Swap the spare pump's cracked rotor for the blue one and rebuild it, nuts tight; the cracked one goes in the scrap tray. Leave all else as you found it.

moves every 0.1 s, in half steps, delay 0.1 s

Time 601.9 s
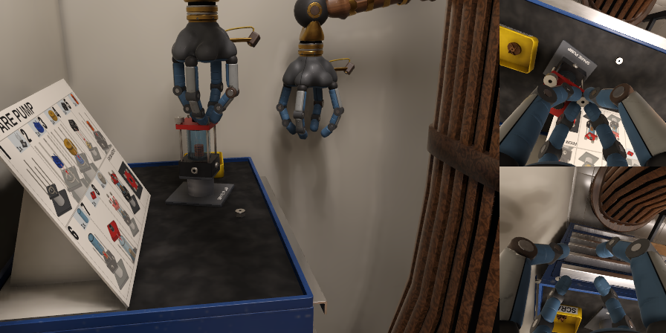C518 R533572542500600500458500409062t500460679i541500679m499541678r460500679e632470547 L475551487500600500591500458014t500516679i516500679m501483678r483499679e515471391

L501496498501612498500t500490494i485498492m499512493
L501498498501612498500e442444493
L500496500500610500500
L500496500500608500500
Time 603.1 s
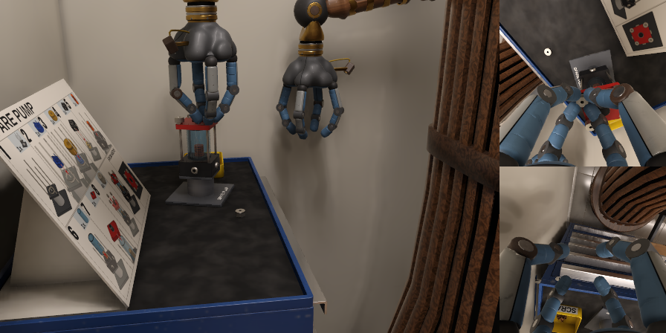C518 R533572542500600500458500409062t500460679i541500679m499541678r460500679e632470547 L474551487500600500403499476014t500516678i517499679m501482678r483499678e485438393

L502498499501602498500t500494497i490499495m499508496r510501495
L504496499500602500500t500499499i497500499m500502499r502500499e478456521
L504496499500592500500t500501500i501500500m500499500r499500500
L502494499500524500500t500501500
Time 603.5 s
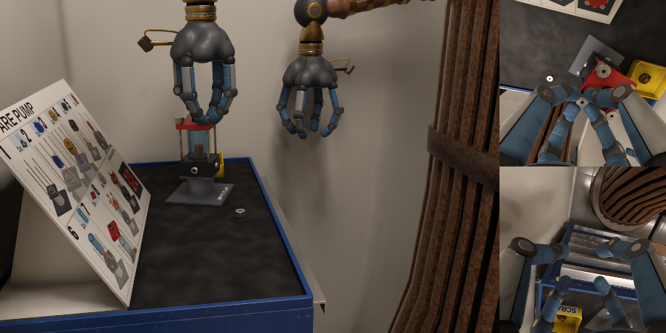C518 R533572542500600500458500409062t500460679i541500679m499541678r460500679e632470547 L474551487500600500414500551015t500516678i517499679m501481679r483499679e479428397

L503490497502448501500t500501499i501500499m500499499r499500499e508516486
L503488497502408501500t500502499i502500499m500499499r498500499e514528477
L503490497500398500500t500505500i506500499m500495500r495500500e518536478
L505496497500398500500t500505501i506500500m500496501r495501501e523544483
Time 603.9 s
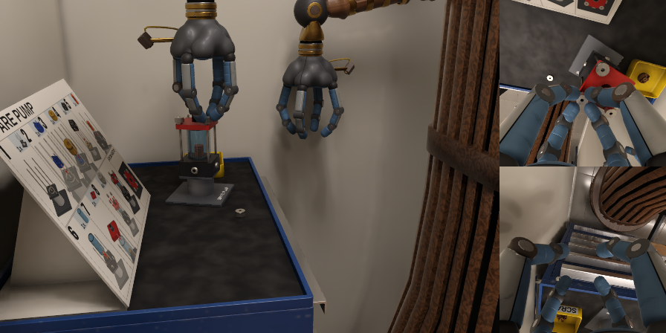C518 R533572542500600500458500409062t500460679i541500679m499541678r460500679e632470547 L474549487500600500406500533018t500518678i519499679m501480678r481499678e480429395

L502498499500398500500t500504501i504501500
L502498501500398500500m499499500
L502500499500398500500e528544487
L502500499499398502500t500501500
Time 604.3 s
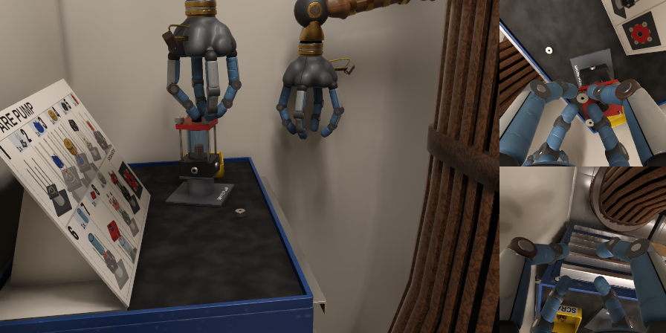C518 R533572542500600500458500409062t500460679i541500679m499541678r460500679e632470547 L474548487500600500410500457027t500523679i524500679m501476679r477500679e486439391

L501498496499398502500
L503498497500396500500e538550491
L502500499500394500500
L502500499499394502500
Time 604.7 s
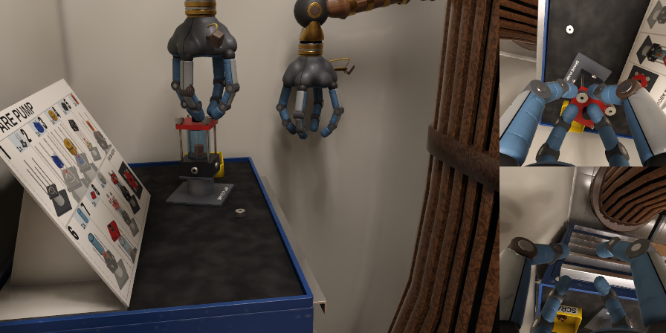C518 R533572542500600500458500409062t500460679i541500679m499541678r460500679e632470547 L474548487500600500467500406028t500524679i524500679m500476678r477500679e494450388

L504500499499394502500e543552501
L502500499500390500500
L502500499500388500500e552552508
L502498499499390502500
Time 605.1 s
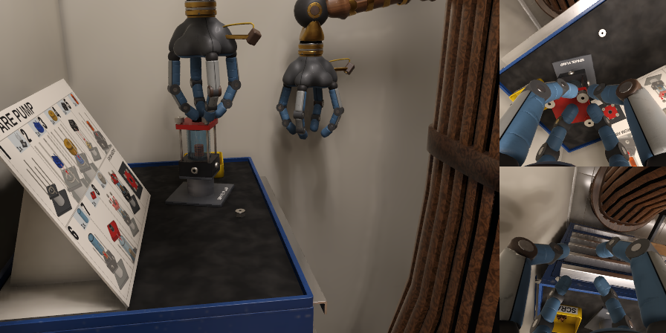C518 R533572542500600500458500409062t500460679i541500679m499541678r460500679e632470547 L474549487501600500547500412028t500524679i524500679m500476678r477500679e504462388

L502498499499390502500e554548516
L504500499499388502500
L502500499499388502500e558544524
L502500499499390502500
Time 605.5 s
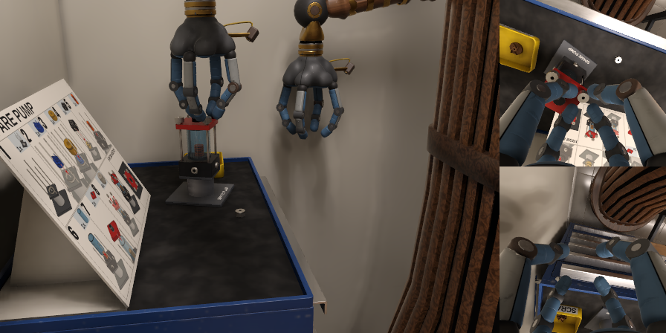C518 R533572542500600500458500409062t500460679i541500679m499541678r460500679e632470547 L474548487500600500597500478028t500524679i524500679m500476678r477500679e516473392

L502498499499390502500e554536529
L504500499499388502500
L502502499499388502500t500499500i499500500r501500500e548528529
L503508497499390502500t500496500i496500500m500504500r505500500
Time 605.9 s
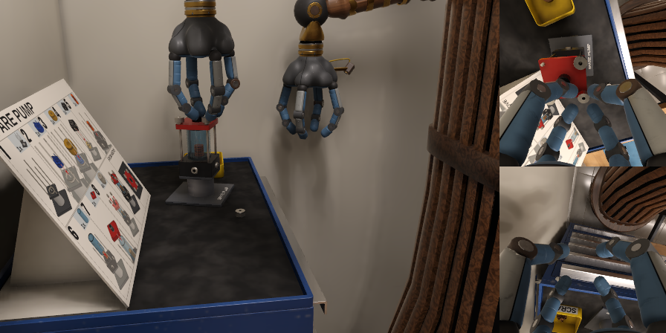C518 R533572542500600500458500409062t500460679i541500679m499541678r460500679e632470547 L474548487500600500581500559028t500524679i524500679m500476678r477500679e529481398

L502510499499394502500e540520527
L504508499499418502500t500495500i495500500m500504500r506500499e526512519
L502502499499462502500t500495500i495500500m500505500r506500499e512506509
Li495500500r501500500
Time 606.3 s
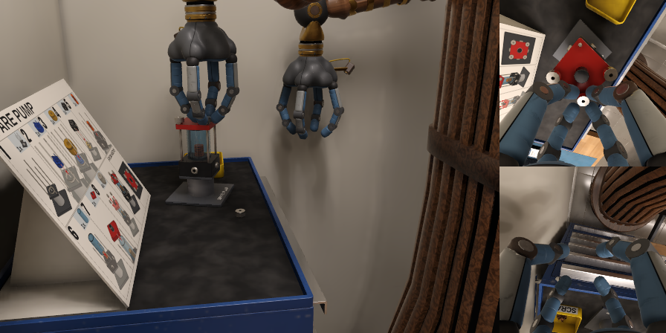C518 R533572542500600500458500409062t500459679i541500679m499541678r460500679e632470547 L474551487500600500515500599020t500519679i520500679m500480679r481499679e537486404

Lt500501500i498500500m500505500r500501500
L501498498500500500500t500497499i496500498m500503499r505501498
Lt500493496i492500495m500508495r511501494
Lt500491495i490500494m500509494r513501493
